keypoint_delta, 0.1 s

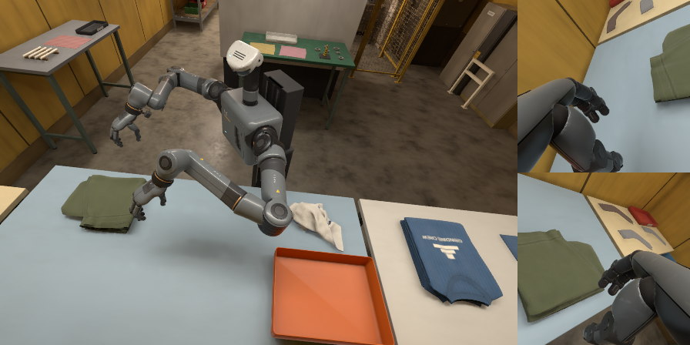R -516 713 797, -1 100 -1, -86 -1 -52, 55, tips 17 11 124, 27 83 125, 6 83 125, -16 83 121. L -317 711 461, -1 100 0, 86 1 51, 55, tips 16 -11 123, 27 -83 124, 6 -83 124, -16 -82 121. Base. Camera 959, 6 74 67, 100 -8 0

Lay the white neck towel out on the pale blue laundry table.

R501499501504501501496501497t500500500i500500500r500500500 L501499501496501497504501501t500500500i500500500m500500500r500500500 B446500500
